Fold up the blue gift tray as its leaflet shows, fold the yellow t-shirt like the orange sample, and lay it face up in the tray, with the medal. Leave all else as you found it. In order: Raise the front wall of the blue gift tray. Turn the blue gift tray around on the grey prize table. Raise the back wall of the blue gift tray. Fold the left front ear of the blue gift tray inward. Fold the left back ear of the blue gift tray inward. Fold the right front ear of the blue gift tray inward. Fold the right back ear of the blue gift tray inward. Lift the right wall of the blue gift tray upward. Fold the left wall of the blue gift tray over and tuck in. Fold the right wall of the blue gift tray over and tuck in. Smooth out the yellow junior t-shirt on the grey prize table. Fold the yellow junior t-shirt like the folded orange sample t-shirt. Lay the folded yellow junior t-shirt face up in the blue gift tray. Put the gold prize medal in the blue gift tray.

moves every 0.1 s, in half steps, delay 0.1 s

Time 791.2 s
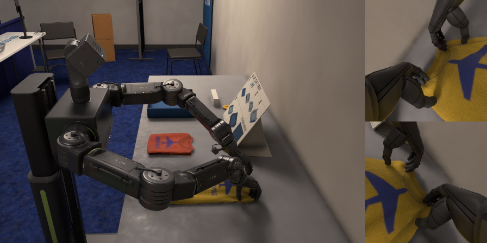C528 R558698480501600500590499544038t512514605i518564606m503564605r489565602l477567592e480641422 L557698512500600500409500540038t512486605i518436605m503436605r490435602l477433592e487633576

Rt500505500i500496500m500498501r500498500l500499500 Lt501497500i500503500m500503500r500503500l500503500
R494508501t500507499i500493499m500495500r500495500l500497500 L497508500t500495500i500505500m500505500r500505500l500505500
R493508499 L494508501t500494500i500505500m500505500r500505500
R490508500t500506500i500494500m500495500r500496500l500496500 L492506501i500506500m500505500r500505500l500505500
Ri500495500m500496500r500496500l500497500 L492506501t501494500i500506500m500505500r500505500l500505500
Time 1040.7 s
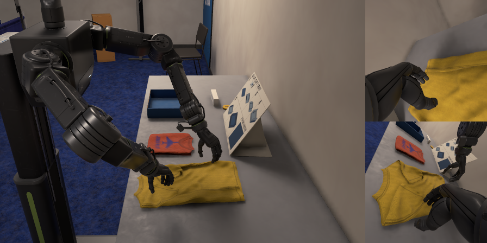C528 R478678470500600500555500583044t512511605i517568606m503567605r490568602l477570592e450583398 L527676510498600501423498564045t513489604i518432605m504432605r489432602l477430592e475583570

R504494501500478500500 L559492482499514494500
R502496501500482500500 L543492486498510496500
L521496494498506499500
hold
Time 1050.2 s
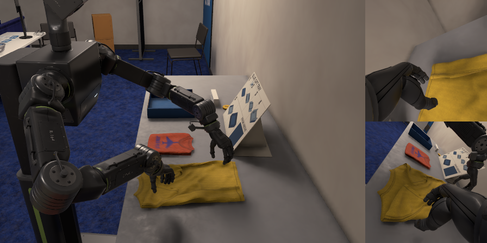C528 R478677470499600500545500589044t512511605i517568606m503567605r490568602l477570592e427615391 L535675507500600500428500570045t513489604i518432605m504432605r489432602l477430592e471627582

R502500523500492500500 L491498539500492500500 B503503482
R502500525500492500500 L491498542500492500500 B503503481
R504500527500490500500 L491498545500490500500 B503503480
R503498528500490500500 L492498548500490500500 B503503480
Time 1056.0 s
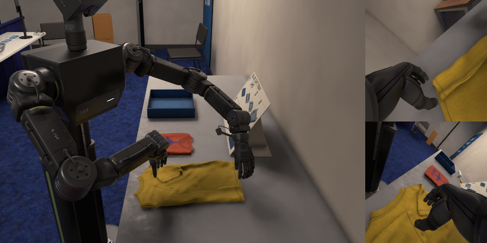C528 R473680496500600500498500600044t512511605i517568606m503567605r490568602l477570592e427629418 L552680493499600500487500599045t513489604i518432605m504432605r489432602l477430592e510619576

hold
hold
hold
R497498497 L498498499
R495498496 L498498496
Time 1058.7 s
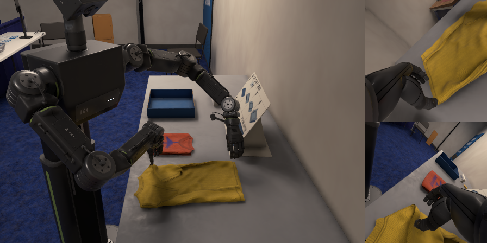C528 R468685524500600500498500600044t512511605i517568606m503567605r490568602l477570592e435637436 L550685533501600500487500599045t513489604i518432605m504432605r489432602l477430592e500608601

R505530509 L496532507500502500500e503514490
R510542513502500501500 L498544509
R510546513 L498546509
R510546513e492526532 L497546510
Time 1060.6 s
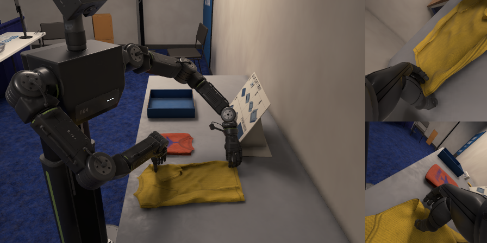C528 R471698528500600500498500600044t513511604i517568606m503567605r490568602l477570592e433643444 L550698536500600500488500599044t513489604i518433605m504432605r489432602l477430592e500615597

hold
R498504499t500502501
Lm499499500
hold
Li500499500
Lm500499501
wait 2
R498504499t500505500i500495500m500495500r500495500l500495500 L499502502t500495500i500505500m500504500r500505500l500505500
R498502499 L499500502
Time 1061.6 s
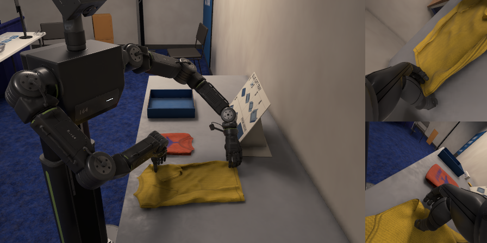C528 R471698528500600500498500600044t513511604i517568606m503567605r490568602l477570592e433643444 L550698536500600499488501599044t513489604i518433605m503433605r489432602l477430592e500616597

R498500499i500495500m500495500r500495500l500496500 Lt500495500i500505500m500505500r500505500l500504500
Rt500505500i500494500m500495500r500495500l500496500 L496500502t500496500i500505500m500504500r500505500l500505500
Ri500494500m500495500r500495500l500496500 Lt500496500i500505500m500504500r500506500l500505500
Rt500505500i500494500m500495500r500495500l500495500 Lt500496500i500505500m500504500r500506500l500505500
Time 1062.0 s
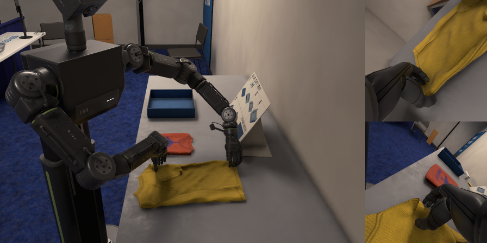C528 R471698528500600500498500600034t513514605i517560606m503560605r490561602l477564592e433643444 L550698536500600499488501599032t513483604i518439605m503438605r489439602l477437592e500616597

Rt500505500i500493500m500495500r500496500l500495500 Lt500496500i500505500m500504500r500506500l500505500
Rt500505500i500494500m500495500r500496500l500495500 Lt500496500i500505500m500504501r500506500l500505500
R497502500t500506500i500493500m500495500r500496500l500495500 L497502500t500496500i500505500m500504501r500506500l500505500
R497504500t500506500i500493500m500495500r500496500l500495500 Lt500496500i500505500m500504500r500506500l500505500
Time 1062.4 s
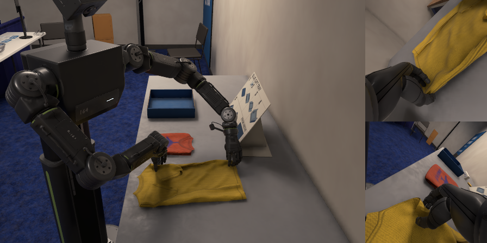C528 R471698528500600500498500600024t513517605i517552606m503554605r490556602l477557592e433643444 L550698536500600500488500599023t513479604i518444605m503444605r489446602l477444592e500615597

Rt500506500i500493500m500495500r500496500l500495500 L497504500t500496500i500505500m500505500r500506500l500506500
Rt500507500i500493500m500494500r500496500l500495500 Lt500496500i500506500m500505500r500506500l500506500
R497506500t500508500i500493499m500494500r500496500l500495500 L499504502t500495500i500506500m500504500r500506500l500506500
Rt500508499i500493498m500494499r500496500l500494500 Lt500495500i500506500m500505500r500506499l501506500
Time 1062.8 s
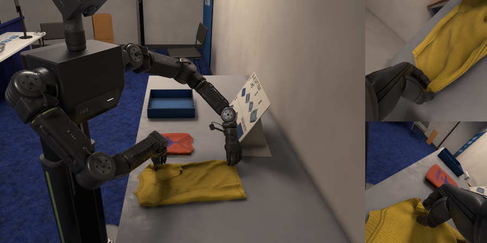C528 R471698528500600500498500600015t512520605i517546606m503549606r490551602l477552592e433643444 L550698536500600499488501599014t513475605i518449606m503449605r489453603l476450592e500616597

Rt501504499m500494499r500495500l500494500 Lt500495500i500506500m500505500r500506499l501506500
R497504500m500494500r500495500l500494500 Lt500495500i500506499m500505500r500505500l500506500
Rm500495500r500495500l500494500 Lt500494500i500507499m500505500l500505500
Rt501511498m501498499r500493500l500495500 Lt500493499i500506498m500505500
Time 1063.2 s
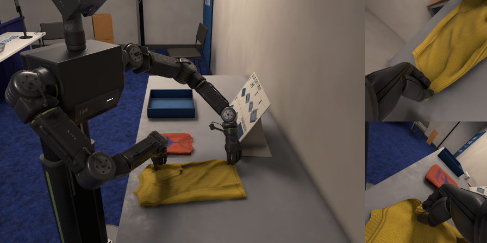C528 R471698528500600500498500600007t512522605i517540605m503542606r490545602l477544592e433643444 L550698536500600499488501599002t513470605i518456606m503455605r489460602l476458592e500616597

Rt503526491i499490495m501495496r500494500 Lt500492499i500501499m500505500
Rt505538482i498483491m501492494 Lt499497499m500505500
R498504499t506538479i498481489m501489493 Lt500488496i499506498m500502498
Lt502473488i498515494m501506496
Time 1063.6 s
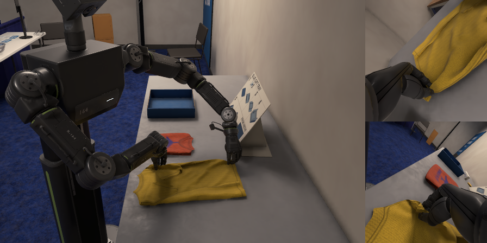C528 R471698528500600500498500600001t512527604i517540605m503542605r490539602l477540592e433643444 L550698536500600500488500599000t513470606i518455606m503459606r489461602l477460592e500616597

Rt506537480i497480489 Lt505461478i497522490m501509494
Rt506537479i497479488 Lt506459475i497523489m501511494
Rt506538479m502487493
Li497522488m501512494
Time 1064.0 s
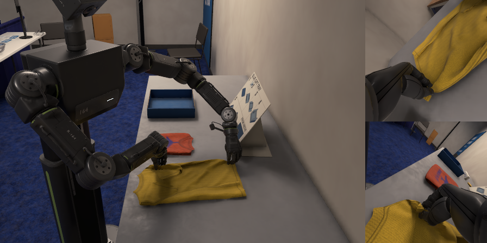C528 R471698528500600500498500600001t512528604i518540605m503542605r490539602l477540592e433643444 L550698536500600500488500599000t513468605i518457606m504457605r489461602l477460592e500616597

hold
Rm502486493
Lt505460475i497523488
Ri496478487
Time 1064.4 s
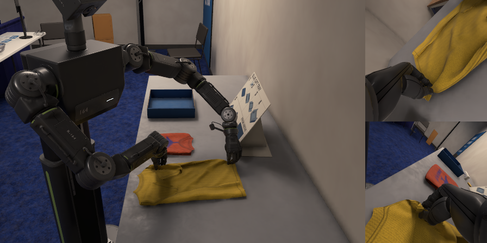C528 R471698528500600500498500600000t512528604i518540605m502542606r490539602l477540592e433643444 L550698536500600500488500599000t513466605i518457606m502459605r489461602l477460592e500616597

R498498496t506539478 L497498495
R498480483 L498478483i497524487
R500460472m502485492 L499456470
R499444463 L501436462
R499440460 L499430460
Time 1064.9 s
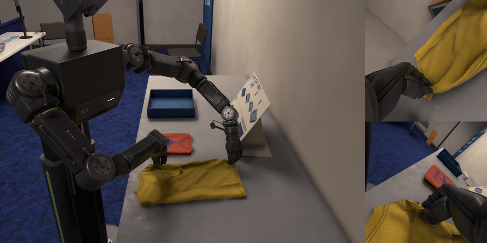C528 R471694525500600500498500600000t512528604i518540605m503542607r490539602l477540592e433642441 L550694533500600500488500599000t513465605i518456606m502460605r489461602l477460592e500614597

R499438460 L499430460
R501440462 L499432460
R502440463 L501432462
R501442462 L499432460500498503500
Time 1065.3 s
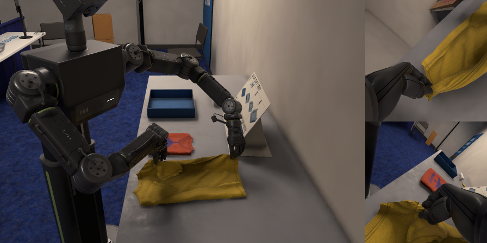C528 R472682517500600500498500600000t512528604i518540605m504542607r490539602l477540592e433637432 L551681525500600500488500599000t513464605i518456606m502460605r489461602l477460592e502609598

R500442459 L499432460
R500442456 L500432459
R501444454 L501436454
R501446454 L501438452
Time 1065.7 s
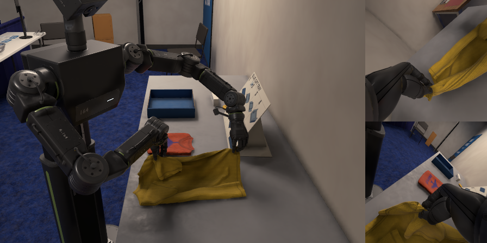C528 R472673511500600501498499600000t512528604i518540605m504542607r490539602l477540592e433633427 L551671519499600500487500599000t513464605i518456606m502460605r489461602l477460592e504608597

R501448454e499464463 L501442449
R503446453e503452459 L502442447
R503446453e503444456 L502442444
R503446453e499450460 L504442446
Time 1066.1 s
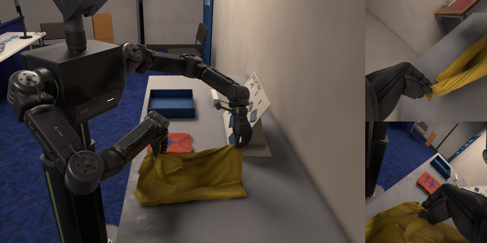C528 R473664503500600501498499600000t512528604i518540605m504542607r490539602l477540592e432627421 L552661510499600500487499599000t513464604i518455606m502460605r489461602l477460592e507608592

R501446452500500500500 L502444447
R501448452 L502444447e523494460
R500448453e491454467 L502442447
R501446454e494444466 L502442444
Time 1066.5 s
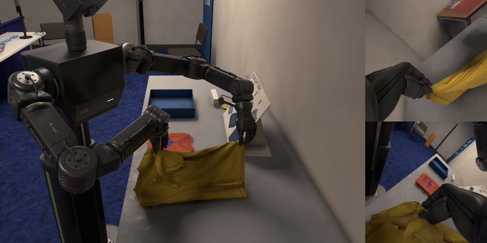C528 R474655494500600501498499600000t512528604i518540605m504542607r490539602l477540592e431619414 L553651501499600500487500599000t513464604i518455606m502460605r489461602l477460592e510608586

R503446453e494444469 L501444446
R503446453e490444468 L502444447
R501446452e489442470 L502442447
R501446452e486448473 L502442444
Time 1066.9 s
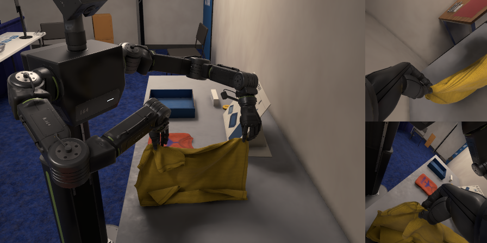C528 R475644485500600501498499600000t512528604i518540605m504542607r490539602l477540592e429607406 L554640490499600500487499599000t513464604i518455606m502460605r489461602l477460592e515606576

R500450450e482446472 L500444443
R501454446e479450475 L500446443
R502456444e478454476 L502448442
R502454444e477454478 L502448442
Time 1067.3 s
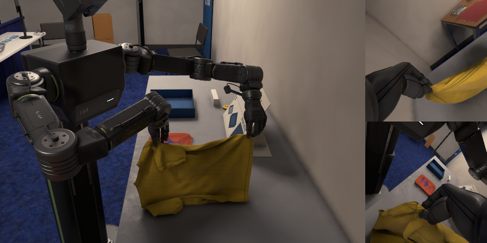C528 R476636476500600501498499600000t512528604i518540605m504542607r490539602l477540592e425598402 L555631480499600500487499599000t513464604i518455606m502460605r489461602l477460592e519603566

R502456444e477450481 L501450439e516468437
R500456443e477446481 L501450439e513462438
R499456445e477446484 L501450439e510458438
R499454445e476446485 L502450442e508456437
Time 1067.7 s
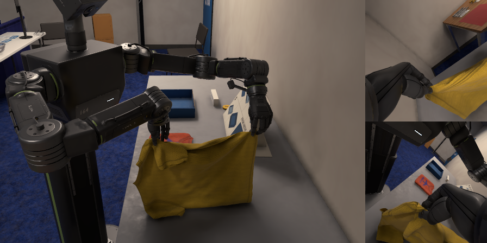C528 R477630467500600501498499600000t512528604i518540605m504542607r490539602l477540592e422592399 L556624471499600500487499599000t513464604i518455606m502460605r489461602l477460592e521599559

R501456446e478448489 L502450442e504458436
R502454444e478450492 L502450442e501460430
R502454444e481454495 L501450439e499456432
R502456444e480454496 L501450439e494454430
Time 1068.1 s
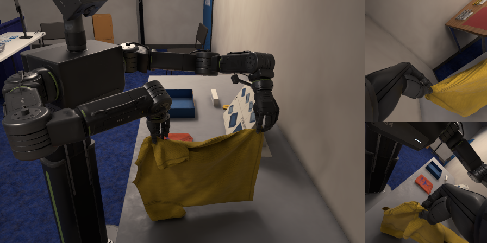C528 R477622457500600501498499600000t512528604i518540605m504542607r490539602l477540592e417583396 L557615461498600501487499599000t513464604i518455606m502460605r489461602l477460592e522592548

R502456444e483454499 L501450439
R501456446e482452500 L502450442
R501454446e483456502 L502450442
R501458452e489462504 L499456448
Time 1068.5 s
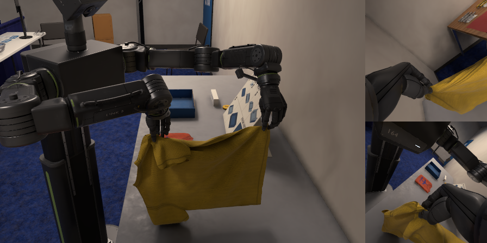C528 R478614448500600501498499600000t512528604i518540605m504542607r490539602l477540592e414574396 L558607450498600501487499599000t513464604i518455606m502460605r489461602l477460592e520584535

R500472469 L498470465
hold
R498496499
hold
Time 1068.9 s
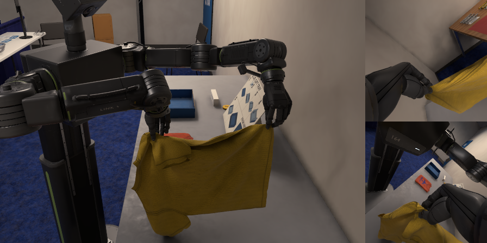C528 R478610442500600501498499600000t512528604i518540605m504542607r490539602l477540592e411569396 L558602444499600501487499599000t513464604i518455606m502460605r489461602l477460592e517579525

hold
hold
hold
hold
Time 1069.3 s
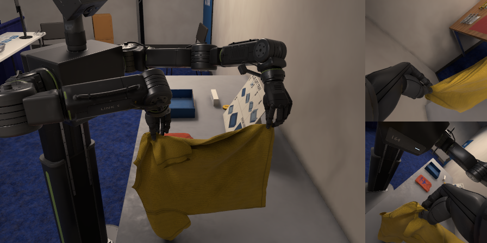C528 R479610442500600500498500600000t512528604i518540605m504542607r490539602l477540592e411569396 L559602444499600500487499599000t513464604i518455606m502460605r489461602l477460592e517579525

hold
hold
hold
hold
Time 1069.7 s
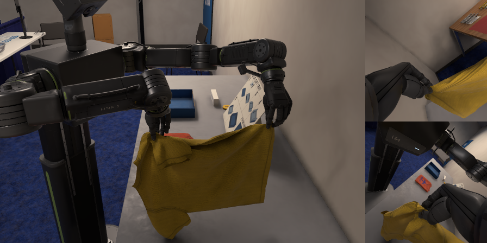C528 R479610442500600500498500600000t512528604i518540605m504542607r490539602l477540592e411569396 L559602444499600500487500599000t513464604i518455606m502460605r489461602l477460592e517579526

hold
hold
hold
hold
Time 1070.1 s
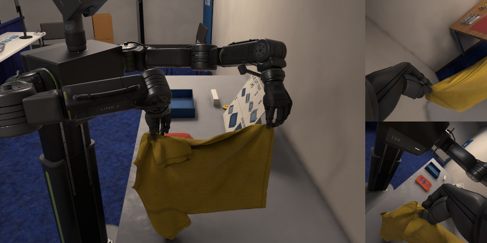C528 R479610442500600500498500600000t512528604i518540605m504542607r490539602l477540592e411569396 L559602444499600500487500599000t513464604i518455606m502460605r489461602l477460592e517579526

hold
hold
hold
hold
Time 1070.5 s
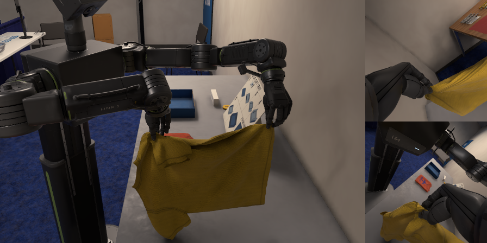C528 R479610442500600500498500600000t512528604i518540605m504542607r490539602l477540592e411569396 L559602444499600500487500599000t513464604i518455606m502460605r489461602l477460592e517579526

hold
R497514519 L497514519
R497530534 L497528534
R499540546 L497540547
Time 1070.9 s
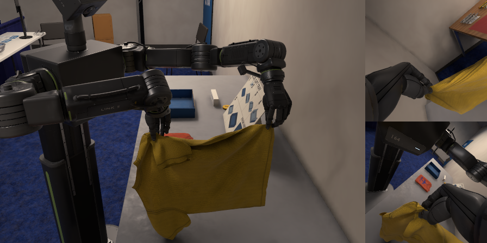C528 R478612444500600500498500600000t512528604i518540605m504542607r490539602l477540592e412570396 L558605446499600500487499599000t513464604i518455606m502460605r489461602l477460592e518581529

R499542548 L496544551
R498542550e520510507 L496544551
R496544549 L496544549
R494544547 L496542549
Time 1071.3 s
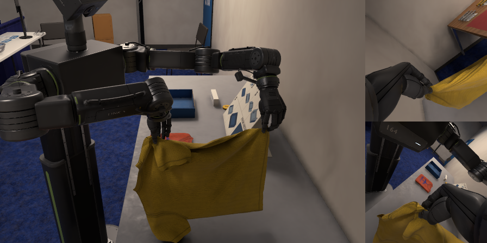C528 R479619452500600500498500600000t512528604i518540605m504542607r490539602l477540592e414572397 L558611453499600500487500599000t513464604i518455606m502460605r489461602l477460592e520586537

R494544547 L496544549
R497544547 L497542547
R497542547 L497542547
R497542547 L496542549500502500500
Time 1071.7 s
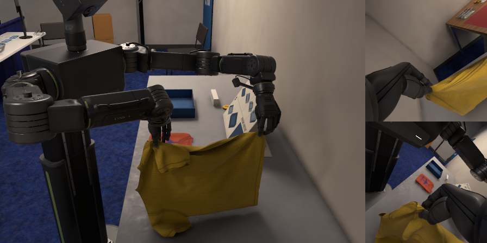C528 R478628461500600500498500600000t512528604i518540605m504542607r490539602l477540592e419575398 L558620462499600500487500599000t512464604i518455606m502460605r489461602l477460592e522592549

R496542549e528514513 L496542549
R496544549e531512516 L496542549
R497542547e530510517 L496544546500500500500
R496544546 L496542546e494512545
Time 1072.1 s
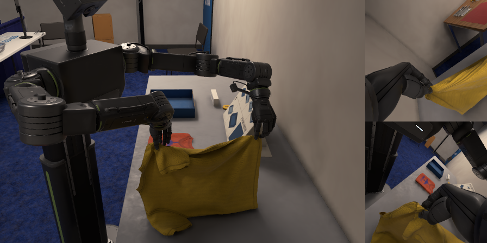C528 R478635468500600500498500600000t512528604i518540605m504542607r490539602l477540592e423577400 L558627470500600500488500599000t512464604i518455606m502460605r489461602l477460592e521595556

R496544546 L497544547e494512542
R496542546 L497540547
R496544546 L494544547
R496542546 L496542546
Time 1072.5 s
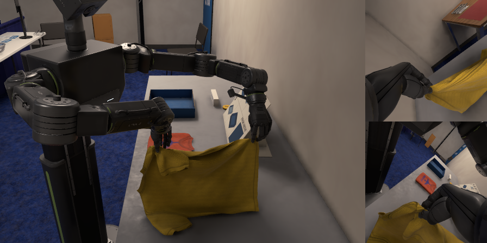C528 R478642476500600500498500600000t512528604i518540605m504542607r490539602l477540592e428579403 L558635478500600500488500599000t512464604i518455606m502460605r489461602l477460592e520597564

R496542546 L497544547
R496542546 L497542547
R496544546 L497542547
R497544547 L494542547
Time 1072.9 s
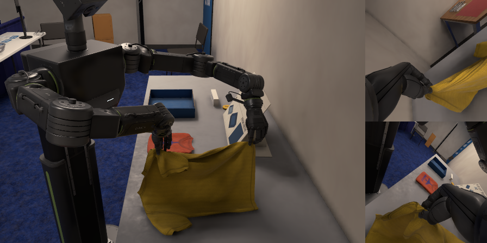C528 R478650484499600500498500600000t512528604i518540605m504542607r490539602l477540592e434582407 L558643486500600500488500599000t512464604i518455606m502460605r489461602l477460592e518600572

R496544546 L496542546
R496542546 L496542546
R494542545e534518534 L495544543
R496548533 L496548533
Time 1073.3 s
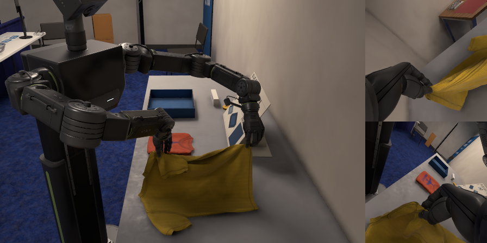C528 R478658492500600500498500600000t512528604i518540605m504542607r490539602l477540592e440586412 L558650494500600500488500599000t512464604i518455606m502460605r489461602l477460592e515602578

R497552519498500499500 L498552522
R497558503 L496556507
R498560493 L495560496501500498500
R496562489 L496562492
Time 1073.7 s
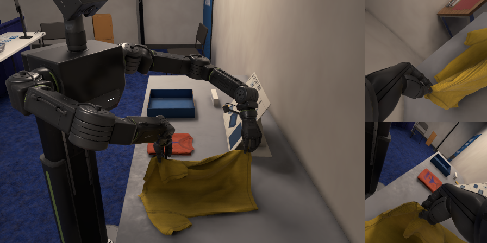C528 R478668496500600500498500600000t512528604i518540605m504542607r490539602l477540592e443591417 L558660498499600500488500599000t512464604i518455606m502460605r489461602l477460592e514605581

R496558489e497538503 L496558492
R495540493e499526504 L497540495
R497520497e500512503
Re498504499
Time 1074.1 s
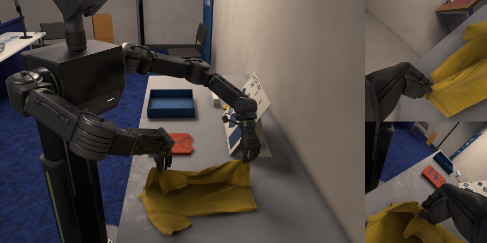C528 R477677494500600500498500600000t512528604i518540605m504542607r490539602l477540592e443598417 L557669496500600500488500599000t512464604i518455606m502460605r489461602l477460592e513609578

hold
hold
hold
hold
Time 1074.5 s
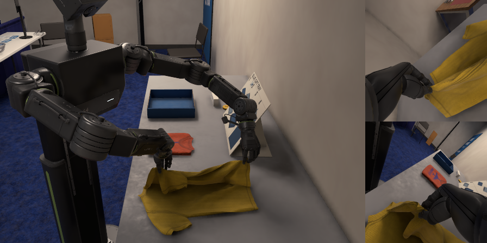C528 R477677494500600500498500600000t512528604i518540605m504542607r490539602l477540592e443598417 L557669496500600500488500599000t512464604i518455606m502460605r489461602l477460592e513610578

hold
L497496497
hold
hold
hold
hold
L497498500
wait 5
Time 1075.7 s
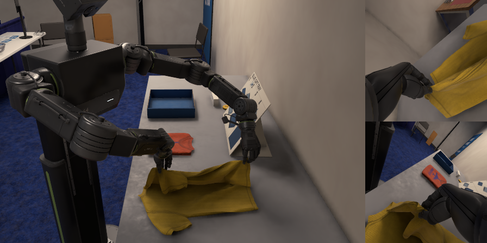C528 R477677494500600500498500600000t512528604i518540605m504542607r490539602l477540592e443598417 L558669496500600500488500599000t512464604i518455606m502460605r489461602l477460592e513610578

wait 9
R498506509 L497508510
R497516516 L496520517
R496522523 L497530526
R497524526 L495532527
R495522527e503536515 L495532527
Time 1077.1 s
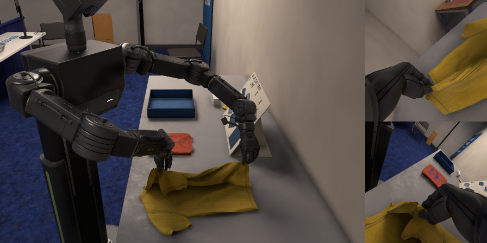C528 R478679496500600500498500600000t512528604i518540605m504542607r490539602l477540592e444600419 L557672499500600500488500599000t512464604i518455606m502460605r489461602l477460592e513611579

R497522526501500498500e503540518 L495532527
R497522526e503536518 L495530527
R497524526e508526522 L495530527
R495524527e511520525 L497532526
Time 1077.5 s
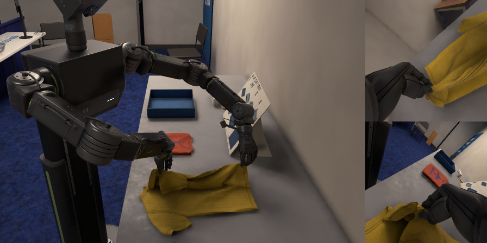C528 R477683501500600500498500600000t512528604i518540605m504542607r490539602l477540592e445605422 L557678504500600500488500599000t512464604i518455606m502460605r489461602l477460592e511612581

R497522526e511518525 L497534526
R497520526e506528524 L497534526
R497522526e499538520 L497532526
R497522529e499534520 L497532526
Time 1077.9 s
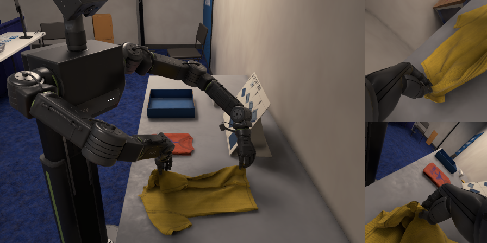C528 R477688506500600500498500600000t512528604i518540605m504542607r490539602l477540592e447610427 L557685509500600500488500599000t512464604i518455606m502460605r489461602l477460592e509614583

R497522529 L496532523
R495522527e501532524 L496532523
R497520526e496536520 L496532523
R496514517e494530513 L497522516
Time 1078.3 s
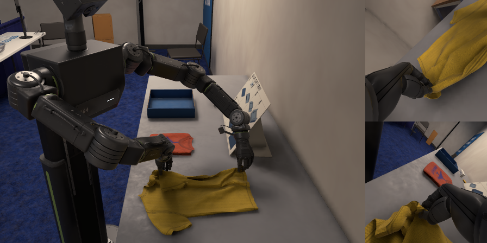C528 R477692511500600500498500600000t512528604i518540605m504542607r490539602l477540592e447614430 L557690512500600500487500599000t512464604i518455606m502460605r489461602l477460592e508616584

hold
hold
hold
hold
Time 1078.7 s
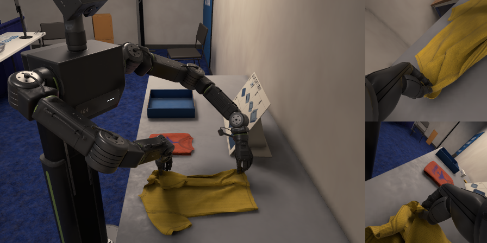C528 R477694513500600500498500600000t512528604i518540605m504542607r490539602l477540592e446618432 L557693514500600500487500599000t512464604i518455606m502460605r489461602l477460592e508617584

hold
hold
L497498500498500499500
hold
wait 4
